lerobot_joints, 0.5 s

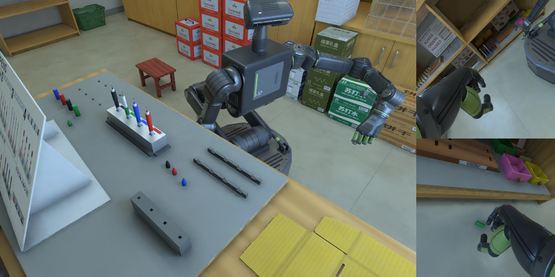R joints -24 0 26 60 -33 -34 120, 75 -425 37, 21 7 -97, -38 -91 -15, 14, tips 18 27 106, 17 67 107, 6 43 74, -10 40 65, -21 39 59. L joints 71 54 -69 92 108 -72 -52, 474 202 547, -1 -1 -100, -8 100 0, 9, tips 17 -30 106, 18 -64 108, 6 -43 74, -10 -40 66, -22 -39 60. Torso joints 17. Base. Camera 868 -797 1361, -64 39 -66, 55 84 -3
{"right_j1.pos": -24.1, "right_j2.pos": 0.2, "right_j3.pos": 26.2, "right_j4.pos": 60.0, "right_j5.pos": -33.3, "right_j6.pos": -33.8, "right_j7.pos": 120.4, "right_grip.pos": 14, "right_thumb_x.pos": 17.5, "right_thumb_y.pos": 26.7, "right_thumb_z.pos": 106.2, "right_index_x.pos": 17.4, "right_index_y.pos": 67.5, "right_index_z.pos": 107.4, "right_middle_x.pos": 5.9, "right_middle_y.pos": 43.2, "right_middle_z.pos": 74.0, "right_ring_x.pos": -9.6, "right_ring_y.pos": 39.9, "right_ring_z.pos": 65.5, "right_little_x.pos": -21.4, "right_little_y.pos": 38.8, "right_little_z.pos": 59.3, "left_j1.pos": 71.4, "left_j2.pos": 53.7, "left_j3.pos": -69.3, "left_j4.pos": 92.4, "left_j5.pos": 108.4, "left_j6.pos": -72.2, "left_j7.pos": -52.4, "left_grip.pos": 9, "left_thumb_x.pos": 17.5, "left_thumb_y.pos": -29.7, "left_thumb_z.pos": 106.4, "left_index_x.pos": 18.1, "left_index_y.pos": -64.2, "left_index_z.pos": 107.9, "left_middle_x.pos": 5.9, "left_middle_y.pos": -43.2, "left_middle_z.pos": 74.0, "left_ring_x.pos": -9.9, "left_ring_y.pos": -40.0, "left_ring_z.pos": 65.5, "left_little_x.pos": -21.7, "left_little_y.pos": -38.8, "left_little_z.pos": 59.6, "t1.pos": 16.8, "forward.pos": 0.0, "left.pos": 0.0, "turn_left.pos": 0.0}

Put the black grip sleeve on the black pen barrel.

{"right_j1.pos": -24.1, "right_j2.pos": 0.2, "right_j3.pos": 26.3, "right_j4.pos": 60.0, "right_j5.pos": -33.3, "right_j6.pos": -33.8, "right_j7.pos": 120.4, "right_grip.pos": 14, "right_thumb_x.pos": 17.6, "right_thumb_y.pos": 26.7, "right_thumb_z.pos": 106.2, "right_index_x.pos": 17.3, "right_index_y.pos": 67.6, "right_index_z.pos": 107.4, "right_middle_x.pos": 5.8, "right_middle_y.pos": 43.2, "right_middle_z.pos": 74.1, "right_ring_x.pos": -9.6, "right_ring_y.pos": 40.0, "right_ring_z.pos": 65.6, "right_little_x.pos": -21.3, "right_little_y.pos": 38.8, "right_little_z.pos": 59.3, "left_j1.pos": 71.4, "left_j2.pos": 53.7, "left_j3.pos": -69.3, "left_j4.pos": 92.4, "left_j5.pos": 108.4, "left_j6.pos": -72.2, "left_j7.pos": -52.4, "left_grip.pos": 10, "left_thumb_x.pos": 17.5, "left_thumb_y.pos": -29.6, "left_thumb_z.pos": 106.4, "left_index_x.pos": 18.1, "left_index_y.pos": -64.1, "left_index_z.pos": 107.8, "left_middle_x.pos": 5.8, "left_middle_y.pos": -43.6, "left_middle_z.pos": 73.7, "left_ring_x.pos": -9.9, "left_ring_y.pos": -40.0, "left_ring_z.pos": 65.7, "left_little_x.pos": -21.0, "left_little_y.pos": -39.5, "left_little_z.pos": 58.8, "t1.pos": 16.8, "forward.pos": 17.8, "left.pos": 3.9, "turn_left.pos": 0.0}
